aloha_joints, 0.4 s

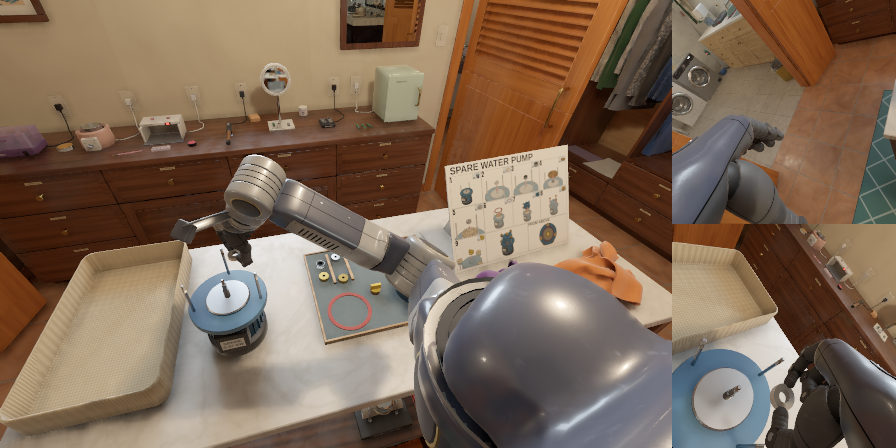R joints 44 62 -60 102 41 -94 36, 527 -191 224, -1 -1 -100, 100 -1 -1, 13, tips 17 27 106, 18 65 108, 6 46 63, -10 42 56, -22 41 51. L joints 95 86 -59 113 76 -90 33, 380 443 316, 0 0 -100, -94 -35 -1, 96, tips 15 12 123, 21 -106 124, 4 -106 125, -13 -107 122, -28 -104 102. Torso joints 643. Base. Head -43 40. Camera 79 -40 660, 57 -53 -63, -68 -73 0
[1.652, 1.508, -1.033, 1.966, 1.325, -1.571, 0.579, 1.00, 0.015, 0.012, 0.123, 0.021, -0.106, 0.124, 0.004, -0.106, 0.125, -0.013, -0.107, 0.122, -0.028, -0.104, 0.102, 0.763, 1.089, -1.049, 1.780, 0.709, -1.636, 0.637, 0.13, 0.017, 0.027, 0.106, 0.018, 0.065, 0.108, 0.006, 0.046, 0.063, -0.010, 0.042, 0.056, -0.022, 0.041, 0.051, 0.643, 0.000, 0.000, 0.000, -0.745, 0.700]

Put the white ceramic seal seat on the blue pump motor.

[1.653, 1.509, -1.032, 1.967, 1.326, -1.572, 0.580, 1.00, 0.015, 0.012, 0.123, 0.021, -0.106, 0.124, 0.004, -0.106, 0.125, -0.013, -0.107, 0.122, -0.028, -0.104, 0.102, 0.692, 1.059, -1.083, 1.734, 0.706, -1.546, 0.590, 0.00, 0.017, 0.029, 0.105, 0.019, 0.059, 0.106, 0.006, 0.046, 0.062, -0.010, 0.042, 0.056, -0.021, 0.041, 0.051, 0.643, 0.000, 0.000, 0.000, -0.745, 0.700]
